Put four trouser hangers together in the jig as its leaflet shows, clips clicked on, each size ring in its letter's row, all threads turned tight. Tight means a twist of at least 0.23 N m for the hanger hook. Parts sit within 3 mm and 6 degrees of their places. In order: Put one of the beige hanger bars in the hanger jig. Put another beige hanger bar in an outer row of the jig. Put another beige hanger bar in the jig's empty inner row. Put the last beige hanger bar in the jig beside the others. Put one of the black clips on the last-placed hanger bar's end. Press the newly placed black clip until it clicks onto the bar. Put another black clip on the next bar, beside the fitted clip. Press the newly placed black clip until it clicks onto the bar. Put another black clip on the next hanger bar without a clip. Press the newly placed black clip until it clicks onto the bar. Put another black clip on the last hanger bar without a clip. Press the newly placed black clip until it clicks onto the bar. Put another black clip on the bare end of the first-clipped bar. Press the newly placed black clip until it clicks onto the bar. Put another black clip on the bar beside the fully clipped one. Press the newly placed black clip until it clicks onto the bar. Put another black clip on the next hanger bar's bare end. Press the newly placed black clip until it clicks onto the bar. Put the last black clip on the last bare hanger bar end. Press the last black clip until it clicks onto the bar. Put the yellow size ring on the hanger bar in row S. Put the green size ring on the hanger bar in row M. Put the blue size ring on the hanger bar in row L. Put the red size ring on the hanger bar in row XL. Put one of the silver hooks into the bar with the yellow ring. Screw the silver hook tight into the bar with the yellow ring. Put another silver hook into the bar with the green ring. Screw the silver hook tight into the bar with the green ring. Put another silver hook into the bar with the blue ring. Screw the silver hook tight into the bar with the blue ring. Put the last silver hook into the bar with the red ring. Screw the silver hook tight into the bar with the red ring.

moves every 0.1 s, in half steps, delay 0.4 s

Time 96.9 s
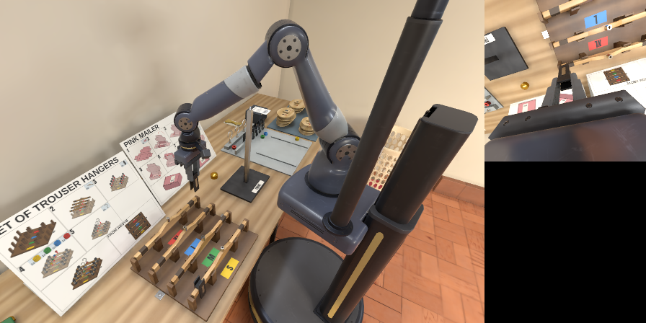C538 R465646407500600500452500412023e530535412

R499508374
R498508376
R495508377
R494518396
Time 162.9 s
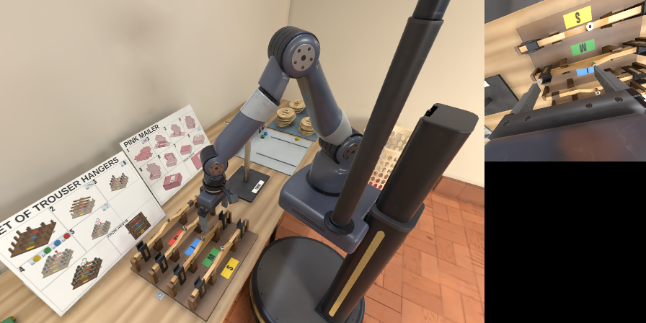C538 R489663388499600498453498412109e537536406

hold
hold
hold
hold
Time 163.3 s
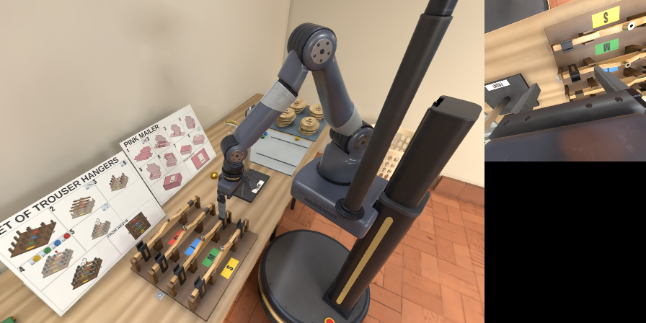C538 R500663399499600497453497412109e547536416

R505498504
R515498511
R531498519500500500495
R554500536
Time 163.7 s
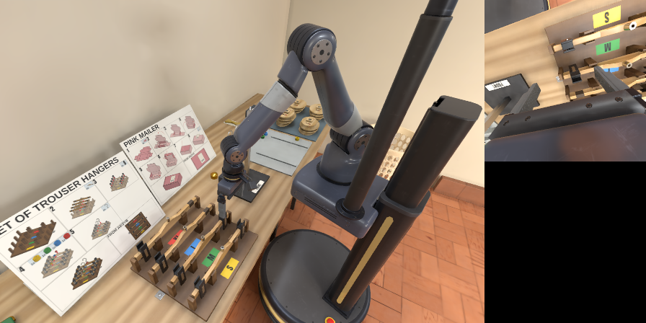C538 R499663398499600498453497412109e547536416

R573500552500500500496
R590500570
R597500584500500500494
R594500596
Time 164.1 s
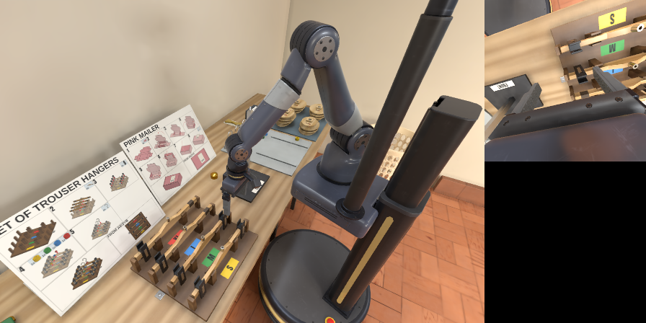C538 R506663403499600498453497412104e550533418

R588500602503500499495
R580500609
R571500616503500499494
R559500622
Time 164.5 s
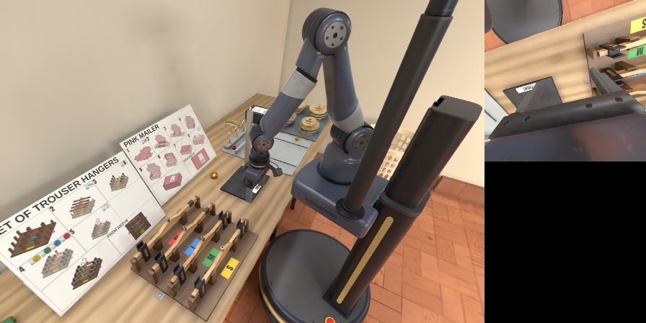C538 R525663420499600497453497412095e558527427

R548502629503500499494
R537502630
R528500635503502499494
R518500638
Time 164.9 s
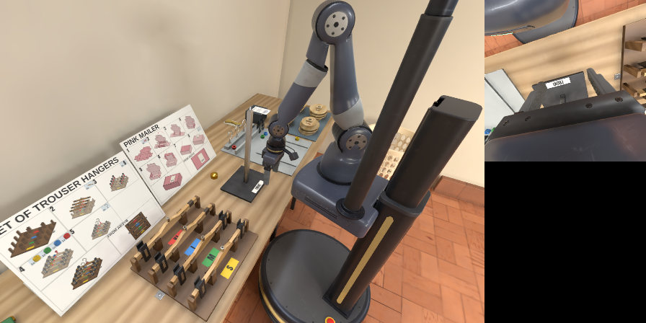C538 R540663444499600497453497412084e565524441

R509502638504500500494
R502502640
R494500638503500499495
R489500636
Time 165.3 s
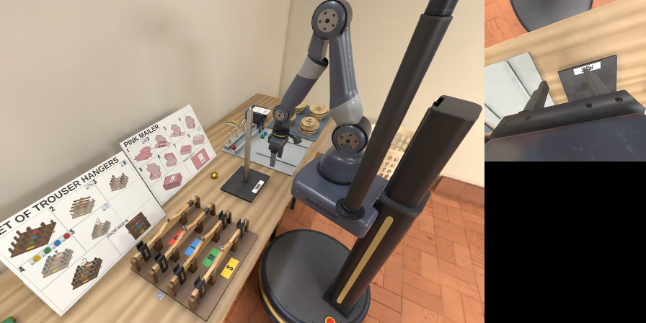C538 R546663472499600497452497412072e569525458

R485502639503500499494
R483502634
R480500635503500499494
R478500636
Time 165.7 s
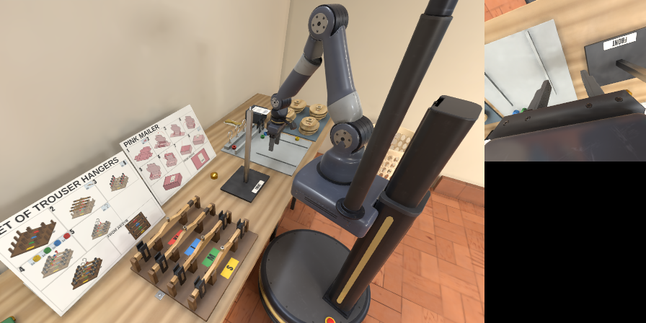C538 R545664501499600498452498412061e570530472

R479500632503500499495
R480500635
R481500633502500501494
R484500632
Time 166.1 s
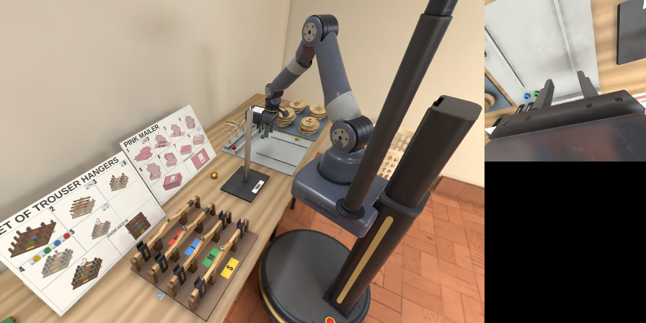C538 R541664530499600498452498412049e569539486

R487502629502500501496
R493508616
R495514600
R498520562
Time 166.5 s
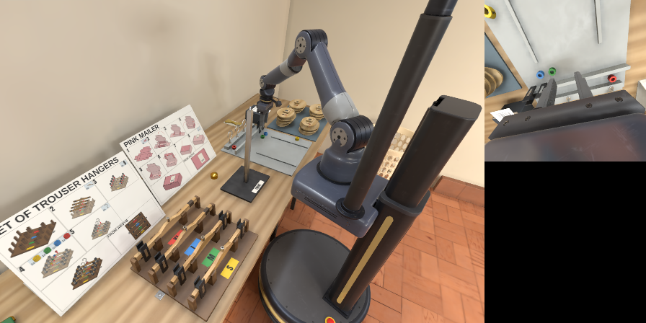C538 R537664555500600499452499412038e567550497

R500524530503502499500
R501516509
R500506500502500501500
hold
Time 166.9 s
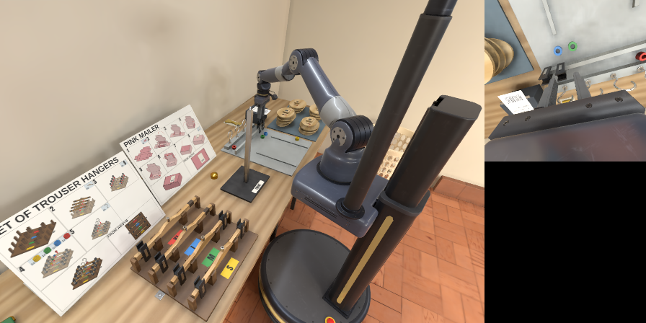C538 R535667580500600499452499412034e566572511

hold
hold
hold
R499496497
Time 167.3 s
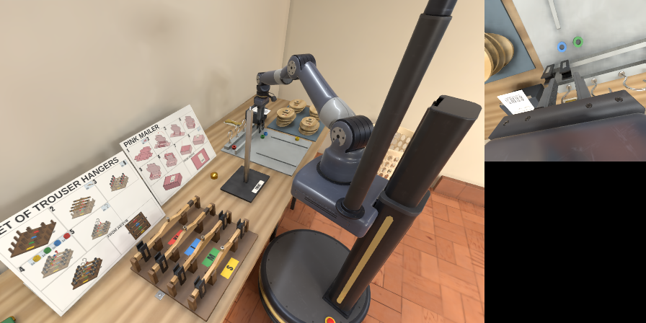C538 R535670581500600499452499412034e566574512

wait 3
R502508496
R502520496
R501532498
R501540498
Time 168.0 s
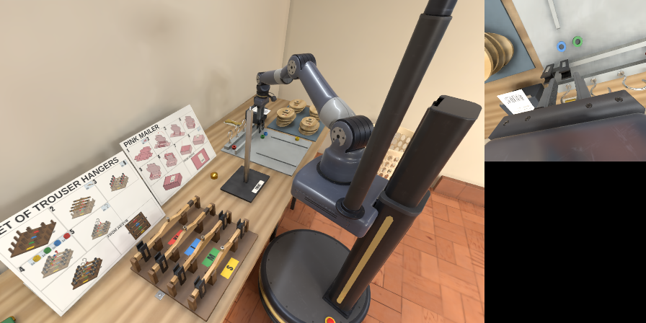C538 R534669581500600500452500412034e566574512

R501536498
R501524498
R501512498
hold
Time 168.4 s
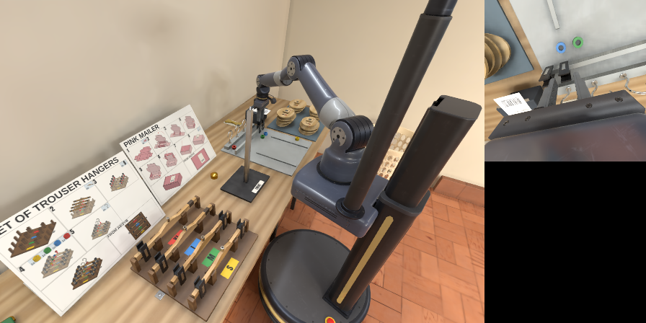C538 R534675581500600500452499412034e565578513

hold
R501496498501500498466
hold
R500498500
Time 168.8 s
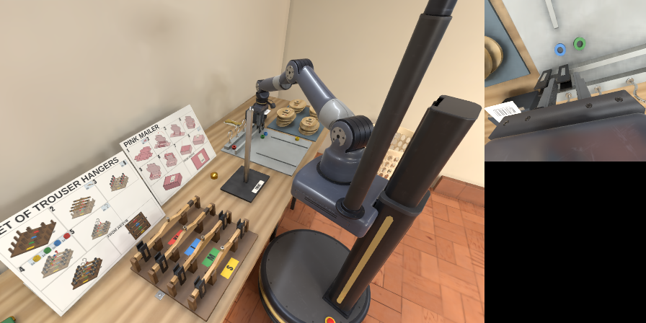C538 R534680581500600500452499412034e565580514

hold
hold
hold
R501484498
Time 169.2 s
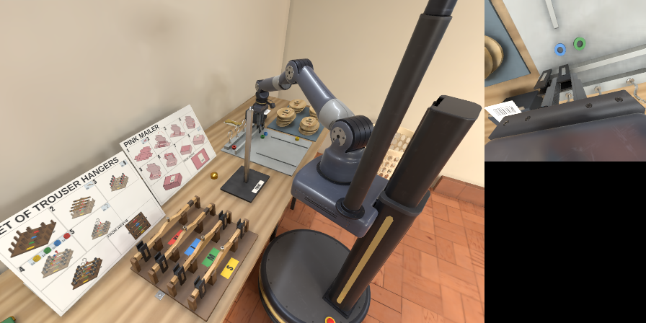C538 R534680581501600500452500412024e565580513

R502466496
R497440486
R489424469
R472428436
R458440404
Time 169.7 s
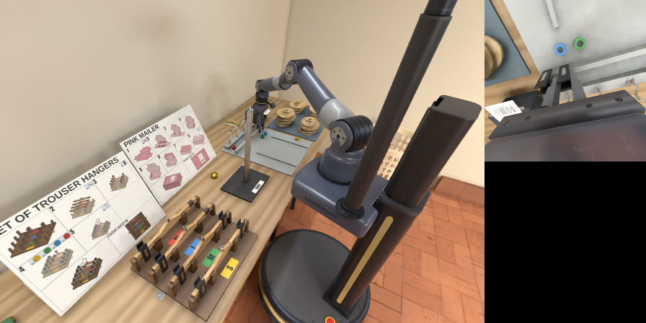C538 R534678581501600500452500412023e565577513

R449442388
R450440390
R450436392
R449436394
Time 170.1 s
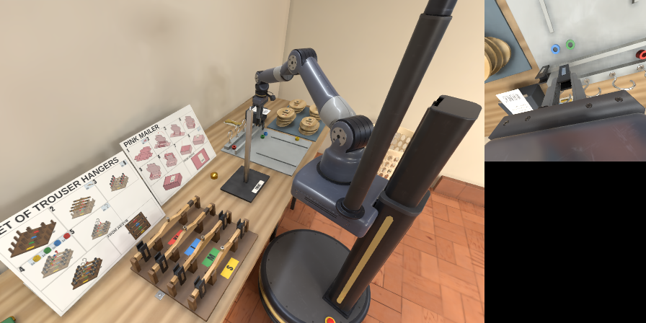C538 R531665574500600500452500412023e564566507

R447434393
R451436395
R450434392
R451434395
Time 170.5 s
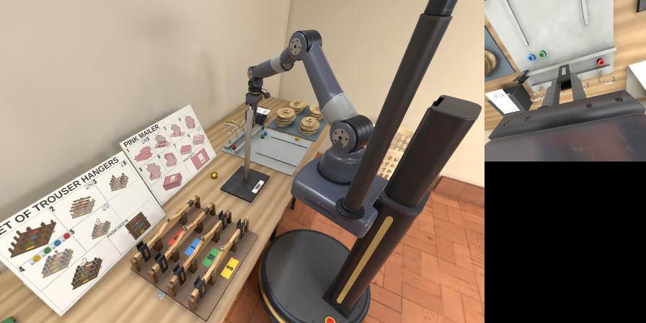C538 R519650548501600501452501412023e560545487

R449436394
R452440393497500501500
R449442390
R452446391
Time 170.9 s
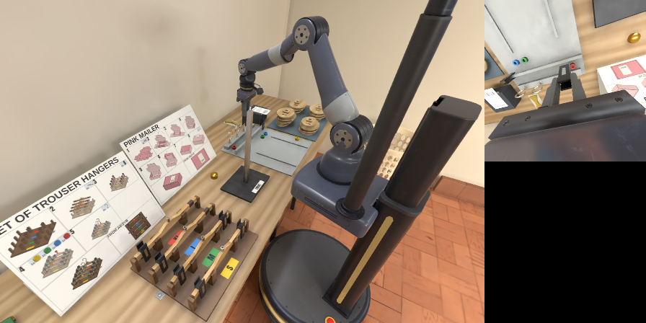C538 R508637525501600501452501412023e560534472

R452452387
R454458383
R454468381
R458478378
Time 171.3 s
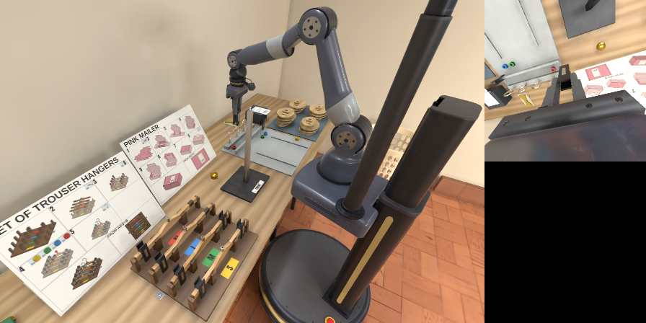C538 R498624501501600500452501412023e561528458

R460490377
R462502373
R467518376
R472532380
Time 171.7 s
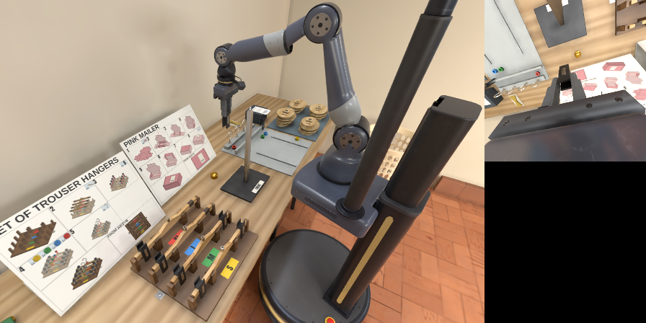C538 R489617479501600501452501412023e561526450

R477546380
R481556386
R487570391
R490578398497498501500
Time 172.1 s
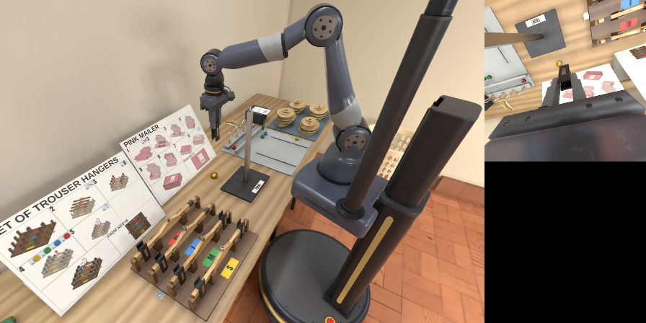C538 R480618449501600501452501413023e556528438

R496584407
R498586417
R500588433
R500580452
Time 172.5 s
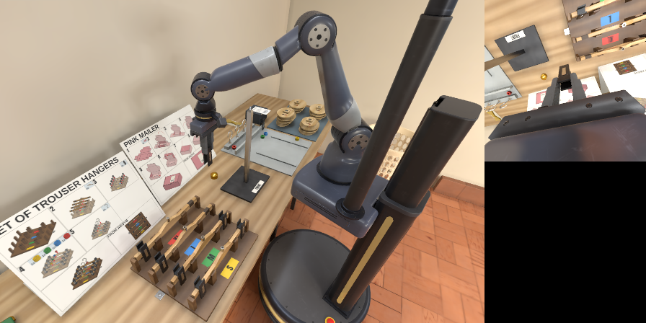C538 R476632424501600501452501412023e548533429

R503562473
R502540490
R503518499
hold
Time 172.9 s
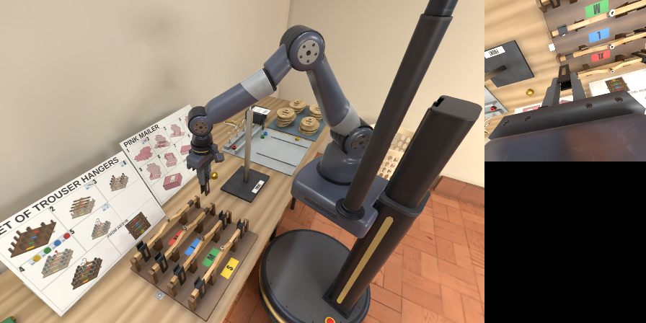C538 R475650407501600501452501412023e539541420

hold
hold
hold
R501500503
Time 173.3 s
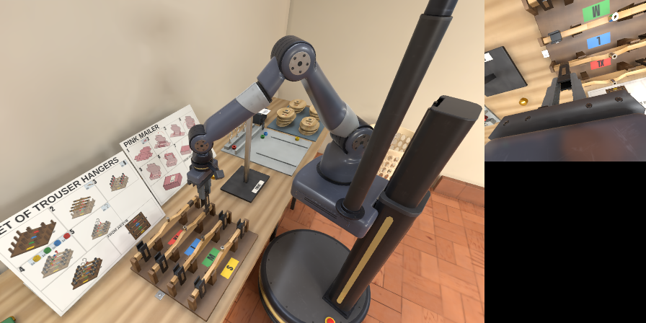C538 R475658405500600500452500412023e537544419

R503500503
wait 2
R502498501
hold
R502502501
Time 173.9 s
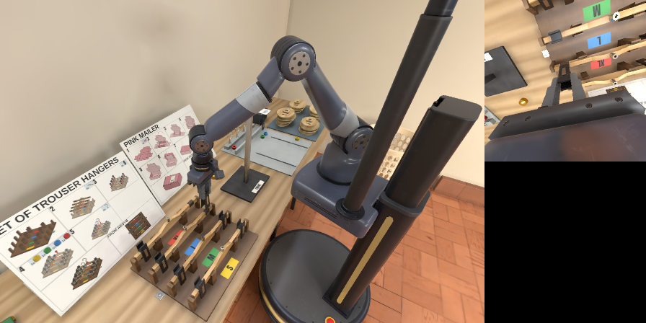C538 R475658405500600500452500412023e537543419

R502508501
R502514501
R502514501
R502516501
R502516501
R502522501
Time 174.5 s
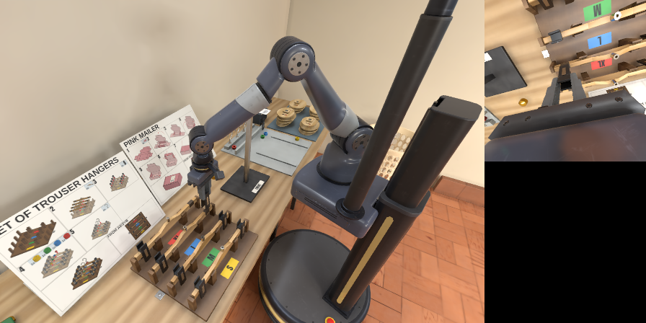C538 R475660405500600500452500412023e536544419

R502528501
R502534501500502500500
R502536501
R502536501
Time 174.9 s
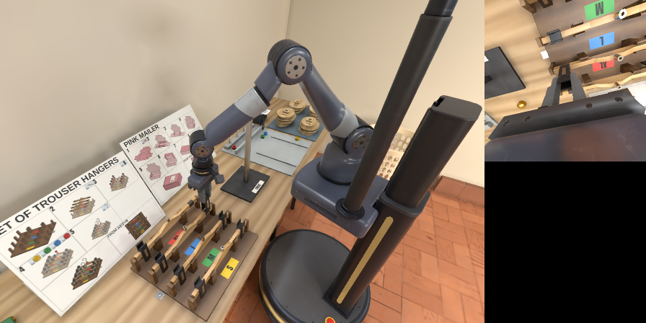C538 R475664405501600500452500412023e534547419

R502528501
R502518501
R502508501
hold
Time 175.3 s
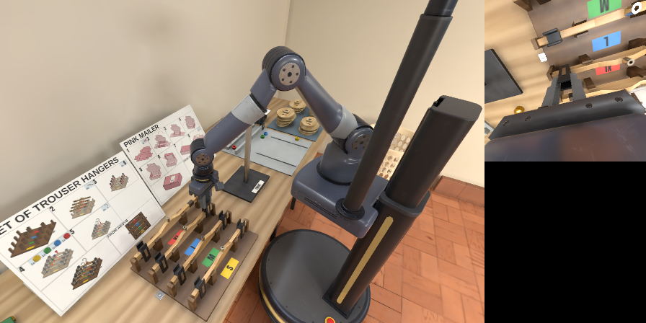C538 R475672405501600500452501412023e531551418

R502498501
hold
R502498501500500500511
hold
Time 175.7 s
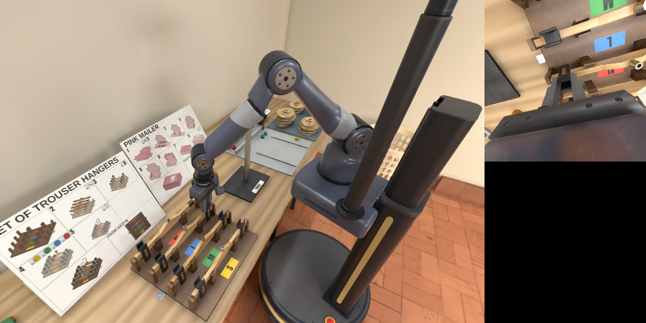C538 R475675405501600500452500412023e530553418

hold
hold
R502492501500500500517
R502482501
R499474497499500502525
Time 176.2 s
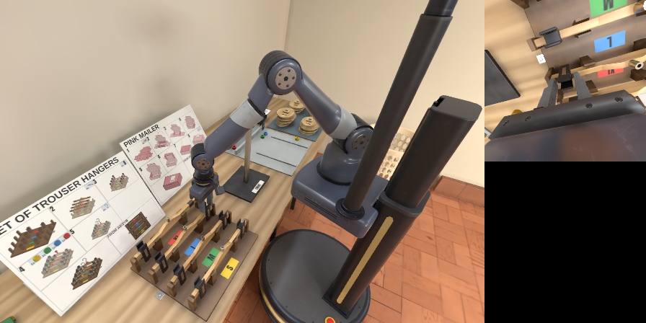C538 R475675405501600500452500412034e530553418

R495470491497500503500
R488474478497500503525
R479482461
R475492451497500501525
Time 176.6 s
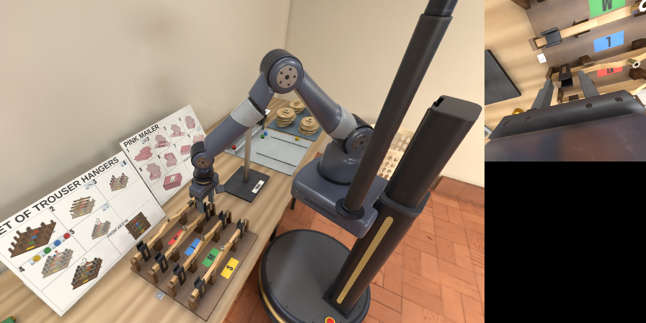C538 R475672405501600500452500412060e531551418

R473500450
R479502461500500500516
R489500480
hold
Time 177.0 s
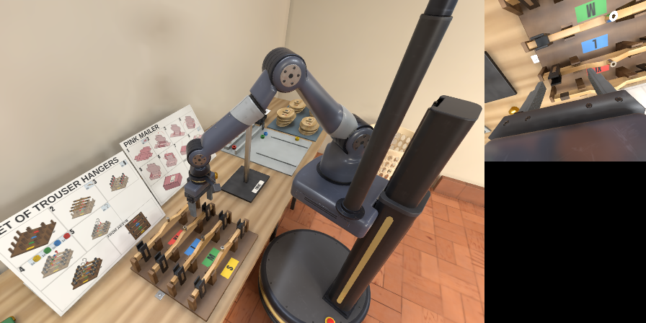C538 R471668397499600498452498412093e531551415

R502498501
R502506501
R502520501
R502524501
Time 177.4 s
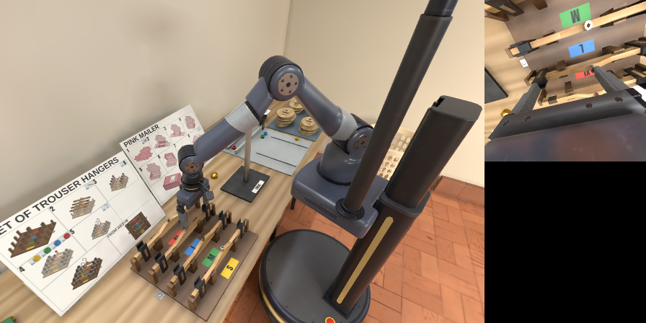C538 R468668392499600498452498412109e530554412

hold
R502512501
hold
hold
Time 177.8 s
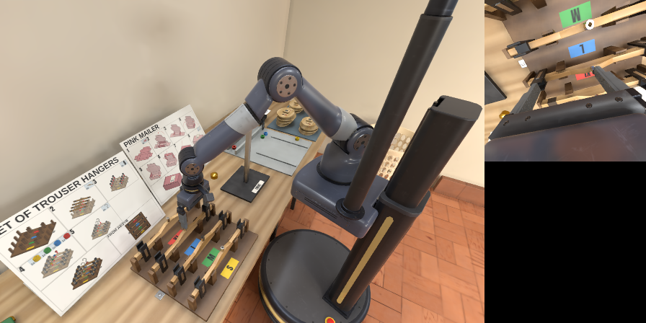C538 R468670392499600498452498412109e529556412

hold
R502496501
R502478505
R498452525
R492436551499500502494
R489440584
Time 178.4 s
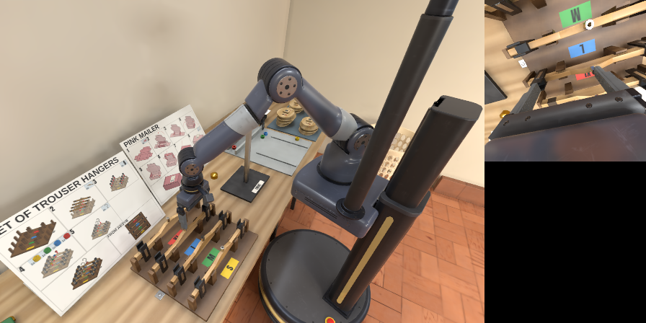C538 R468670392500600499452499413109e529556412

R487450614500500500490
R491458626
R495462630500500500495
R504468630
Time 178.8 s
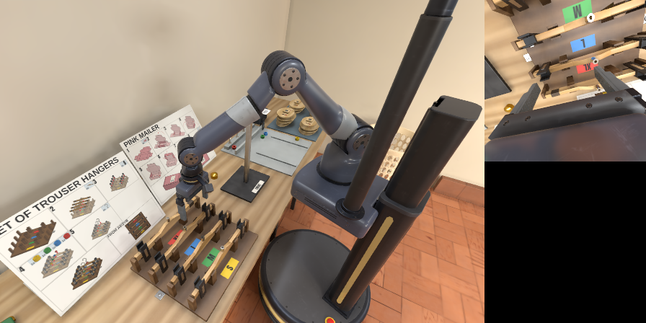C538 R467660400499600498452498412104e532549419

R511472630503500499495
R519478631
R525482627502500501495
R532486631
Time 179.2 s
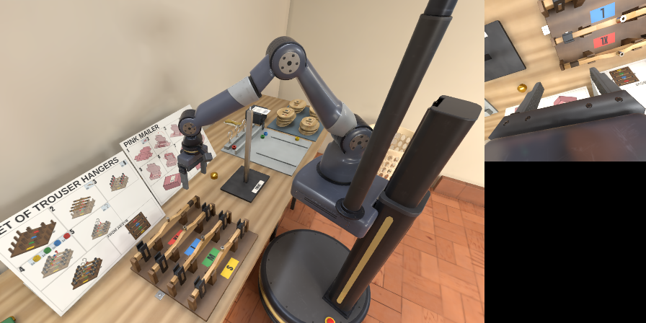C538 R465653423499600497452497412093e534545429

R538490631503500499495
R543496624
R549500622502500501495
R553504622
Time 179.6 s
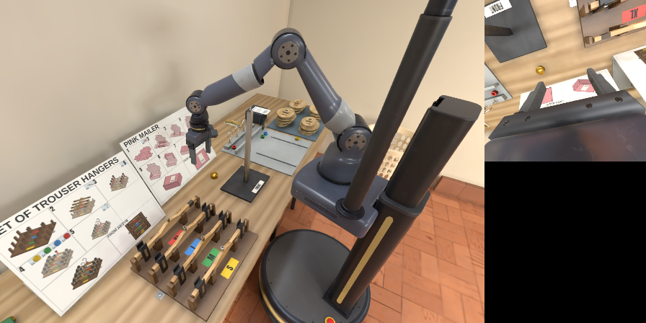C538 R468648455499600498452498412083e539541446

R559508622503500499495
R562512621
R565512618501500498495
R567514615
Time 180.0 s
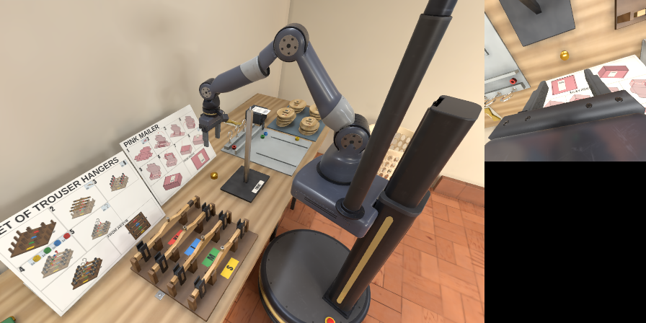C538 R477647482499600498452498412073e543541459

R568516613502502501494
R571520614
R573518611502500501495
R575520611
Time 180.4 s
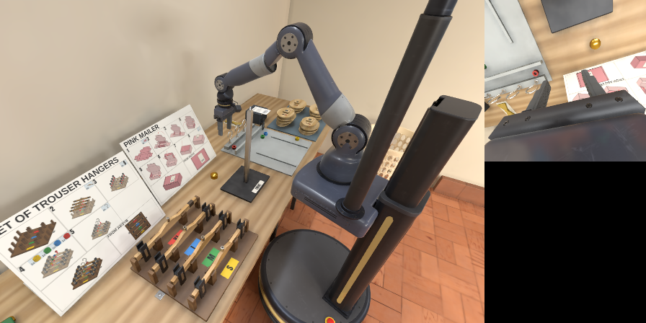C538 R490650508500600498452498412063e548543472

R573520611503500499495
R572522608
R574522609503500499495
R572520608
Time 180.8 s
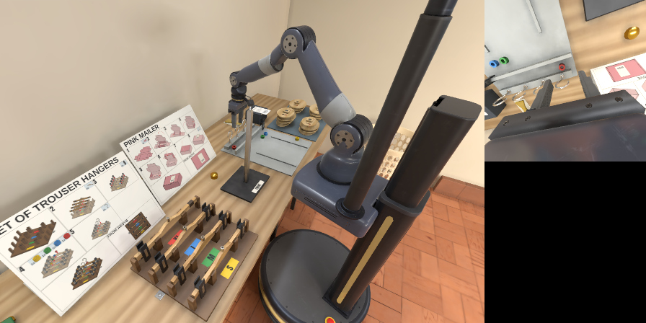C538 R505654532499600499452498412052e554547485

R571518610503500499495
R570518612
R566518608502500501496
R559520598
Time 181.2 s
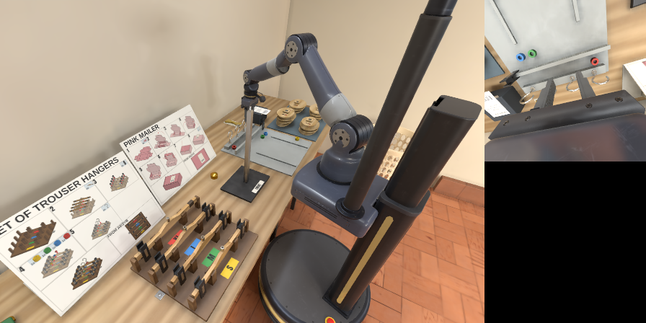C538 R520659556500600499452499412042e560557499

R548524583
R530528554
R513528525
R503516508
